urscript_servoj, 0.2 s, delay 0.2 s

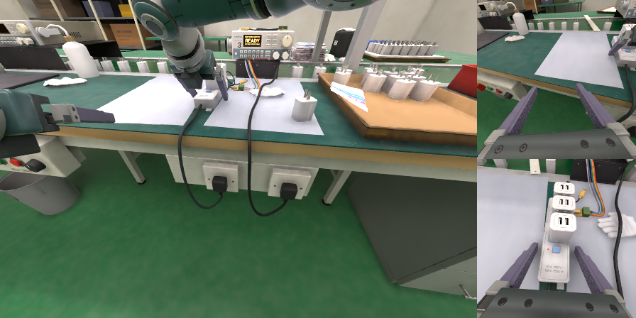R joints 71 8 -69 32 23 -69 -102, 571 -259 19, 48 -49 -73, -71 -70 0, 76. L joints 78 23 -108 88 6 -41 -87, 528 17 42, 82 -34 -47, -38 -92 0, 80. Torso joints 423. Camera 167 -51 167, 61 -46 -65, -61 -80 0
servoj([1.2355, 0.1437, -1.2119, 0.5663, 0.3951, -1.2129, -1.7765]) # right
rq_move(13) # right
servoj([1.3646, 0.4100, -1.8793, 1.5315, 0.1117, -0.7238, -1.5183]) # left
rq_move(0) # left
set_torso([0.423])

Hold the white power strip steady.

rq_move(128) # right
